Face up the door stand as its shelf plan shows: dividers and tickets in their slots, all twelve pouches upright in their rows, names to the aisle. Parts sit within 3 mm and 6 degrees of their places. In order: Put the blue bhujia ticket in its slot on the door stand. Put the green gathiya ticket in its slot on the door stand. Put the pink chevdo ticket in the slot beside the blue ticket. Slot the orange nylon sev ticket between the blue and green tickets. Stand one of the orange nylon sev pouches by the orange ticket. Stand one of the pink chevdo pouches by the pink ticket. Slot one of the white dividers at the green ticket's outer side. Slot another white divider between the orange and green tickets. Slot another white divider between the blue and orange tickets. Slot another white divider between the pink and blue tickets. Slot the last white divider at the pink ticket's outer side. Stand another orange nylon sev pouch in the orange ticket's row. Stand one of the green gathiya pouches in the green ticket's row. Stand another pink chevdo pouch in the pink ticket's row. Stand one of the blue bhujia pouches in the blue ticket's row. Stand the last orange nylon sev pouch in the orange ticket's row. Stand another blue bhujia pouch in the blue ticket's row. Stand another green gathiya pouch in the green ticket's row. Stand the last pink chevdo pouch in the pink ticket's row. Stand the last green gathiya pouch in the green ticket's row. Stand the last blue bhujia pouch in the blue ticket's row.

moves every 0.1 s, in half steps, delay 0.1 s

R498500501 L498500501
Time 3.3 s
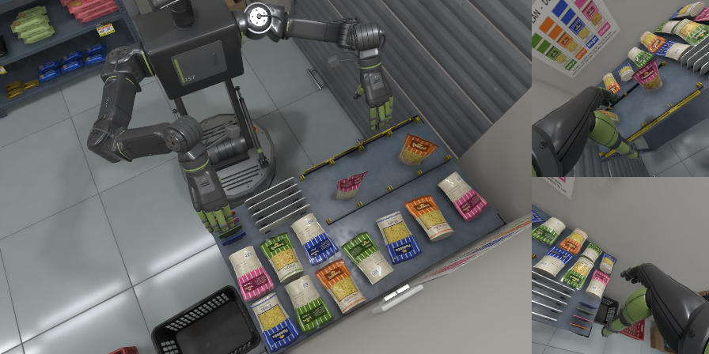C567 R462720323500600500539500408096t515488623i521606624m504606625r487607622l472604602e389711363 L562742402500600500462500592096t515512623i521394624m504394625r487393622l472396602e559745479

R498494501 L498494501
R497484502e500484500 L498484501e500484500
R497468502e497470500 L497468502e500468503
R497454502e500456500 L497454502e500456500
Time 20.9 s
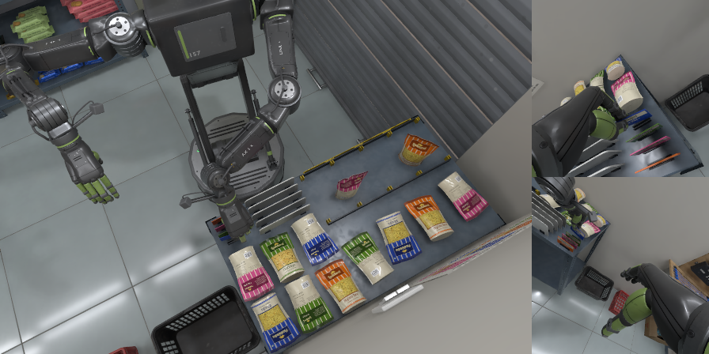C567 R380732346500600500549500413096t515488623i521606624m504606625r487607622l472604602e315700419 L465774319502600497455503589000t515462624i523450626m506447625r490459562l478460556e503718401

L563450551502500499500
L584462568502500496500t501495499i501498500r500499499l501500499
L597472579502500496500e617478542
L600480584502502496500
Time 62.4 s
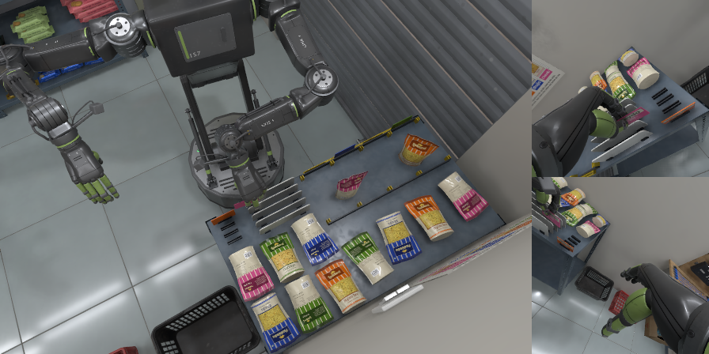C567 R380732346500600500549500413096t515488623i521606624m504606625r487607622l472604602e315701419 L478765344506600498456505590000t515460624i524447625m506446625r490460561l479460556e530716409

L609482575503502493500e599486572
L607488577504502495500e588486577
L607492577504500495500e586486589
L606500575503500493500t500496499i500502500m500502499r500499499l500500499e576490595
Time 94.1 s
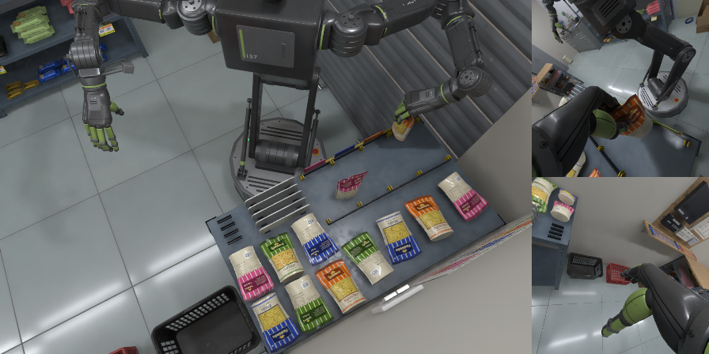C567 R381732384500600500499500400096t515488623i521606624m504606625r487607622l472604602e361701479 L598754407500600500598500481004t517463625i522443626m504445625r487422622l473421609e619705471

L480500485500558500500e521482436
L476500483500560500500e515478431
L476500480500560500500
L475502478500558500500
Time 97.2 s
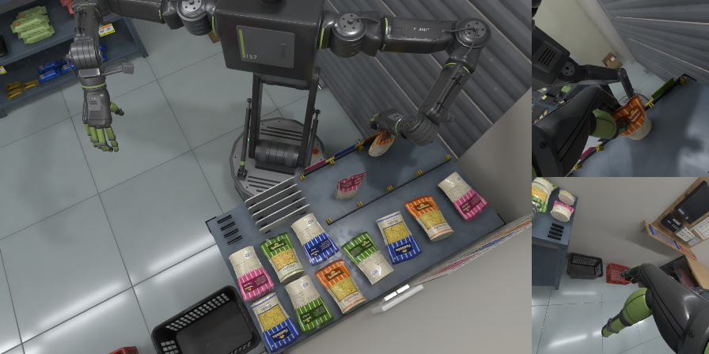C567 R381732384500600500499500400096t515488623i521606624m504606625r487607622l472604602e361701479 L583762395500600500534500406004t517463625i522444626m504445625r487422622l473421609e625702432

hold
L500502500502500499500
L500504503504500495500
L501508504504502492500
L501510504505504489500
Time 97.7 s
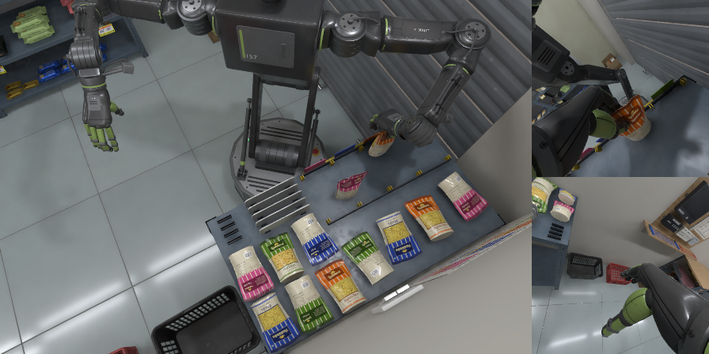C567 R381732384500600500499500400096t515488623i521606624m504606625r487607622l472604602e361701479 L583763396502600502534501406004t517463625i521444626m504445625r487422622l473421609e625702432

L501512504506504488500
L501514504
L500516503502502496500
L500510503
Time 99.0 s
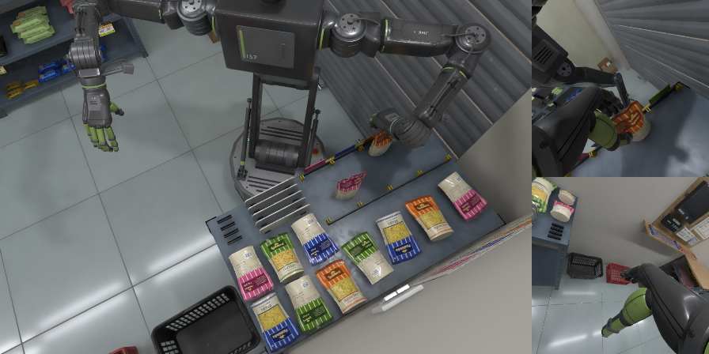C567 R381732384500600500499500400096t515488623i521606624m504606625r487607622l472604602e361701479 L584761397509599505531502405047t515485624i521422625m504423625r487423622l473421610e625703428

L500446500
L500460500
L496472498500496500500
L490478492500490500500
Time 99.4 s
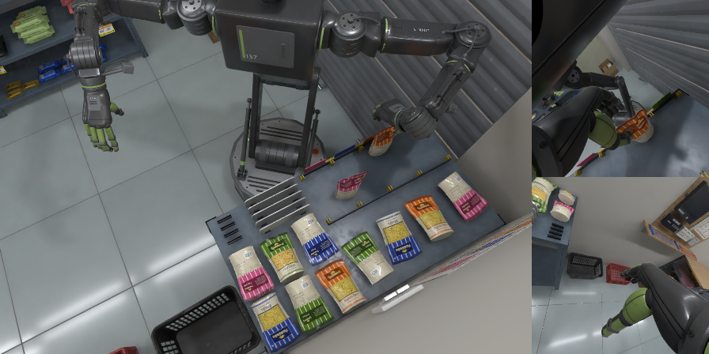C567 R381732384500600500499500400096t515488623i521606624m504606625r487607622l472604602e361701479 L584750397509599505531502405046t515484624i521423625m504423625r487423622l473421610e625702430

L478480479501478502500
L463478465500466503500
L451476454498454501500
L443474450498446501500
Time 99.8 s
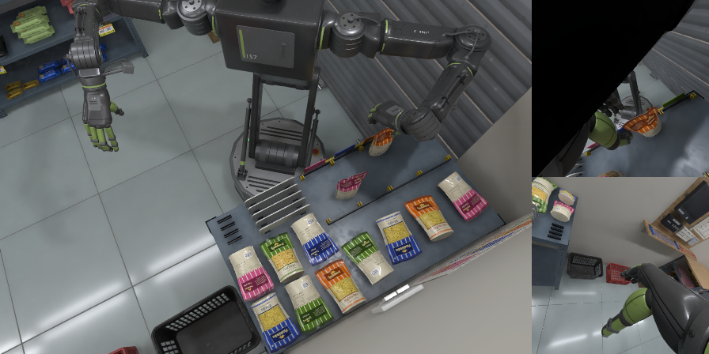C567 R381732384500600500499500400096t515488623i521606624m504606625r487607622l472604602e361701479 L577745391507600507549502413046t515484624i521423625m504423625r487423622l473421610e625702426

L441476446497442502500
L439478445497442502500
L437480444497440502500
L437480444497440502500
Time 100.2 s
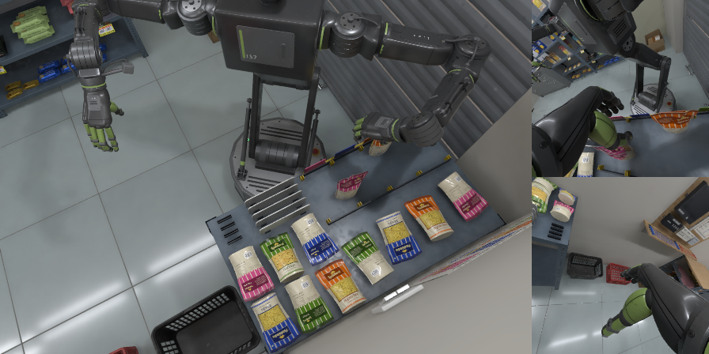C567 R381732384500600500499500400096t515488623i521606624m504606625r487607622l472604602e361701479 L564740379504600508581502442046t515484624i521423625m504423625r487423622l473421610e623702419

L439482445496440501500
L439482445496442501500
L437482444494440502500e490494478
Re501498502 L437484444496440501500e490488475
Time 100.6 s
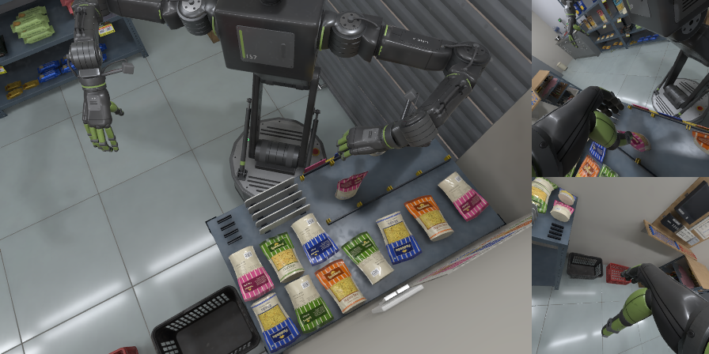C567 R381732384500600500499500400096t515488623i521606624m504606625r487607622l472604602e361701479 L551735367500600507598501482046t515484624i521423625m504423625r487423622l473421610e621702413

L438486446494442499500
L438486446494442499500
L439488447496442501500
L442490448494444499500
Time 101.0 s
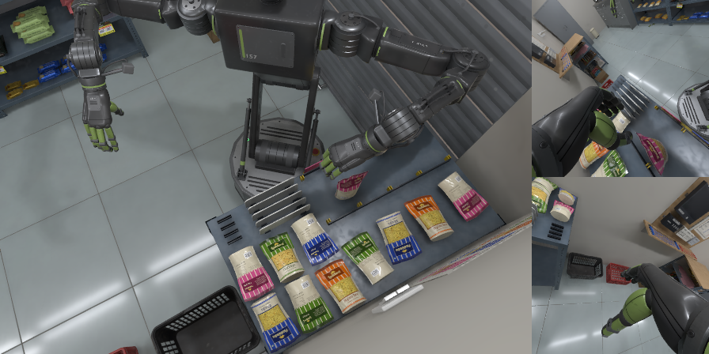C567 R381732384500600500499500400096t515488623i521606624m504606625r487607622l472604602e361701479 L537732355499600504597500526046t515484624i521423625m504423625r487423622l473421610e618700406

L443492450496446498500
L445494453496448498500
L451500458496454498500e465480454
L460504464496462498500
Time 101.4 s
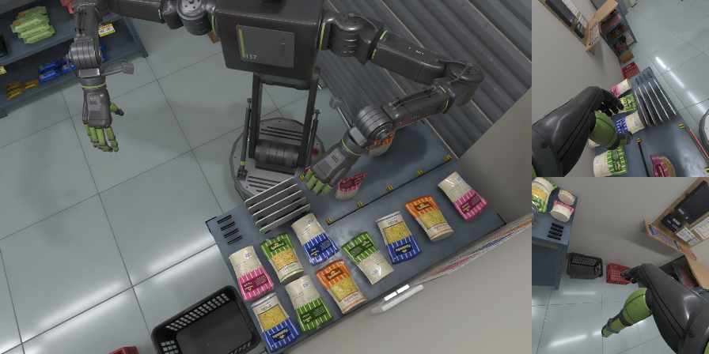C567 R381732383500600500499500400096t515488623i521606624m504606625r487607622l472604602e361701479 L525730344499600502579499561046t515484624i521423625m504423625r487423622l473421610e611698394

L472508473496472498500
L481512484497480500500
L491510494
hold
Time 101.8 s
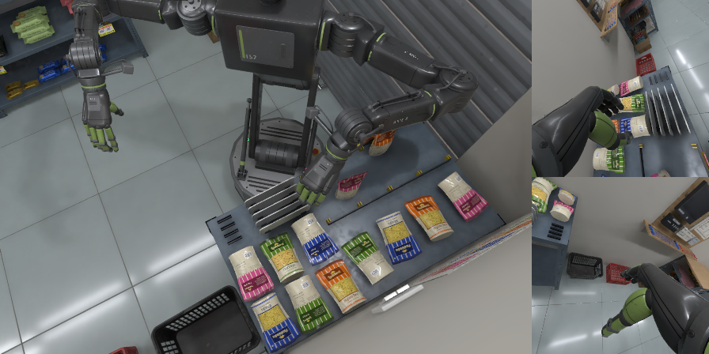C567 R381732383500600500499500400096t515488623i521606624m504606625r487607622l472604602e361701479 L519732339500600501566500575046t515484624i521423625m504423625r487423622l473421610e605695387

L501500502
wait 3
L501502502
hold
hold
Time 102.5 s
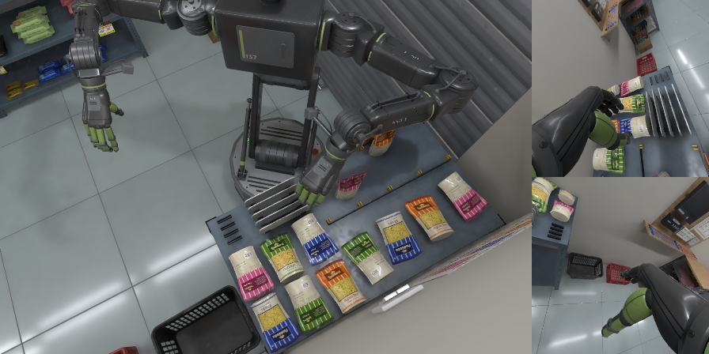C567 R381732383500600500499500400096t515488623i521606624m504606625r487607622l472604602e361701479 L519732339500600501566500575046t515484624i521423625m504423625r487423622l473421610e605695387

L503500500
hold
L501500502
B498496505
B493486518
B487472536
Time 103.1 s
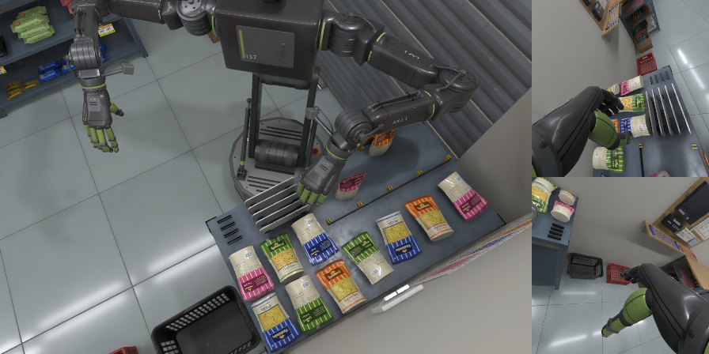C567 R381732383500600500500500400096t515488623i521606624m504606625r487607622l472604602e361701479 L520733340499600501565500576046t515484624i521423625m504423625r487423622l473421610e605696388

B482460551
B479454557
B479455556
B484465545
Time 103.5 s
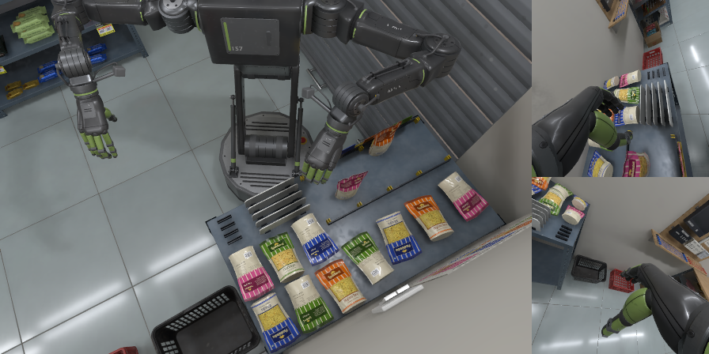C567 R378732378500600500515500401096t515488623i521606624m504606625r487607622l472604602e346701470 L521732357500600500553500585046t515484624i521423625m504423625r487423622l473421610e600696414

B490478529
B496492511
hold
hold
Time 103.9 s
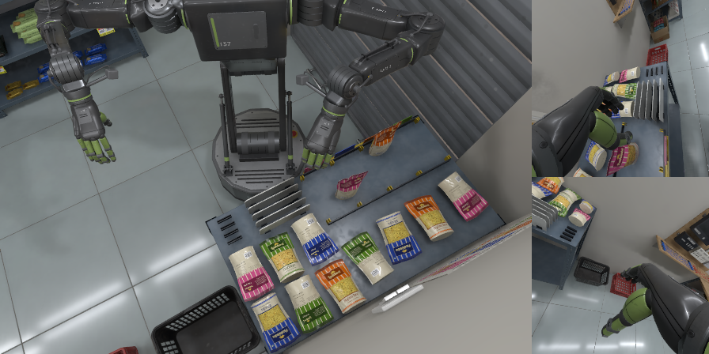C567 R377732375500600500522500402096t515488623i521606624m504606625r487607622l472604602e336701463 L522732364500600500547500588046t515484624i521423625m504423625r487423622l473421610e595696431

hold
hold
hold
hold
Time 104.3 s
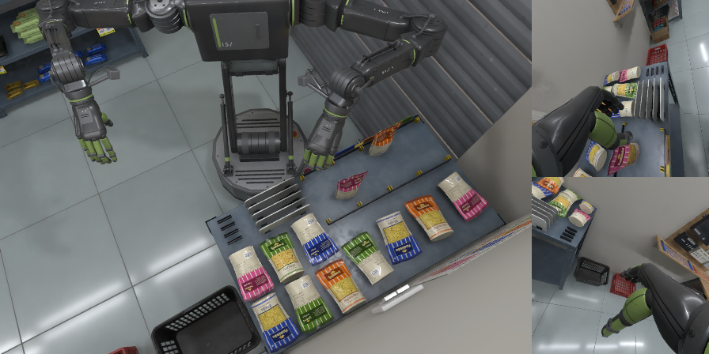C567 R378732375500600500522500402096t515488623i521606624m504606625r487607622l472604602e337701463 L522732364500600500547500588046t515484624i521423625m504423625r487423622l473421610e595696431

hold
L512500499500492500500
L522500497500484500500
L536508492500476500500
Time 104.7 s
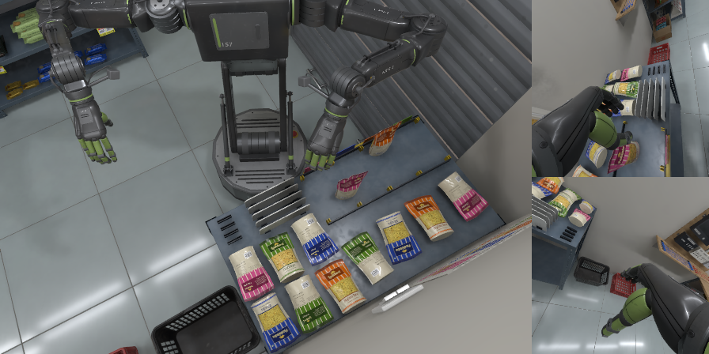C567 R378732375500600500522500402096t515488623i521606624m504606625r487607622l472604602e337701463 L524733363500600501543500590046t515484624i521423625m504423625r487423622l473421610e595696431

L549516490500468500500
L561526487500458500500
L567532485500452500500
L570538485499450498500
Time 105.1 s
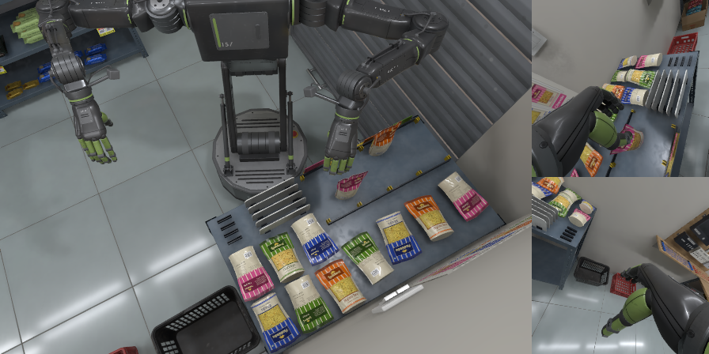C567 R378732375500600500522500402096t515488623i521606624m504606625r487607622l472604602e337701463 L535737361499600501518500598046t515484624i521423625m504423625r487423622l473421610e597697435

L570540485499452498500
L561540487500458500500
L548536488500466500500
L533532492499476498500
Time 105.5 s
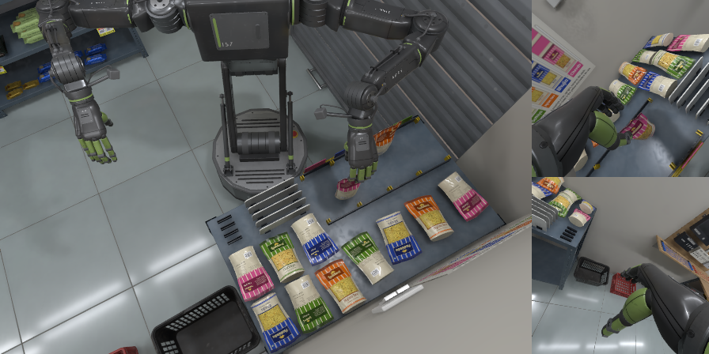C567 R378732375500600500522500402096t515488623i521606624m504606625r487607622l472604602e337701463 L549745357499600501484499599046t515484624i521423625m504423625r487423622l473421610e599700438

L519524496499486498500
L510514500
L504504502500498500500
hold
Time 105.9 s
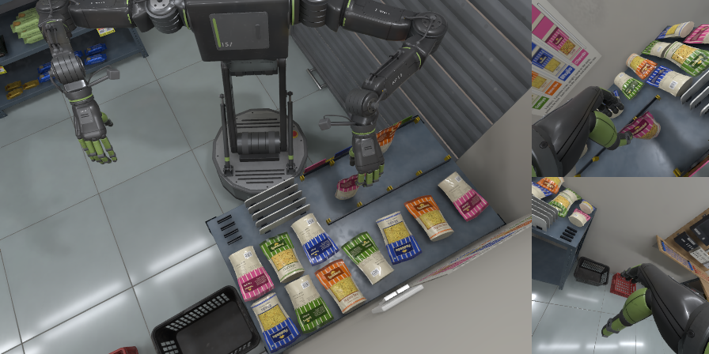C567 R378732375500600500522500402096t515488623i521606624m504606625r487607622l472604602e337701463 L553749356499600500475500597046t515484624i521423625m504423625r487423622l473421610e599702438

L498500501
hold
hold
hold
L500514503500506500500
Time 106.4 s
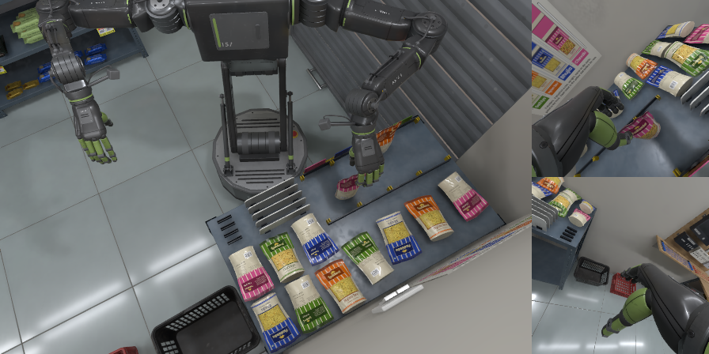C567 R378732375500600500522500402096t515488623i521606624m504606625r487607622l472604602e337701463 L553749356499600500475500597046t515484624i521423625m504423625r487423622l473421610e599702438

L501528504500510500500e501498509
L501538504e503504505
L500540503e501510502
L500548503
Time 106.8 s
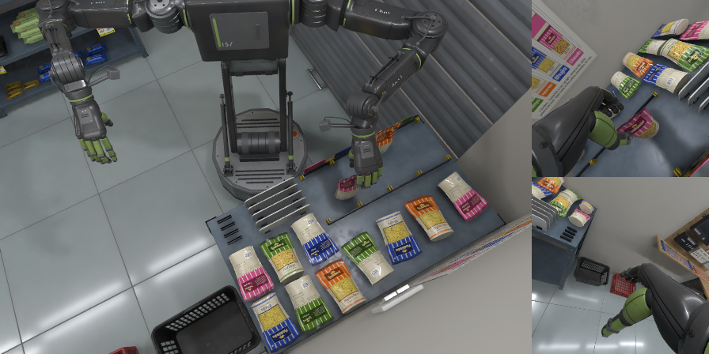C567 R378732375500600500522500402096t515488623i521606624m504606625r487607622l472604602e337701463 L553754357499600500479499598046t515484624i521423625m504423625r487423622l473421610e599702439

L501550502
L501546502
L501532502
L501518502
